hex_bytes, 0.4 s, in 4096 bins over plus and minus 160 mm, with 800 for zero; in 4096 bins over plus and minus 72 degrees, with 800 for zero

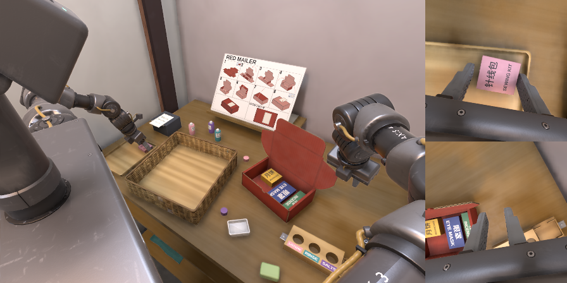R 374 520 458, 34 90 25, 60 0 -80, 26. L -384 725 904, 22 94 26, 77 0 -64, 66. Base. Camera 751, -3 62 78, 100 5 0

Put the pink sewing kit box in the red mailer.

800800800800800800C328057FC7FD80780A80273C800800800
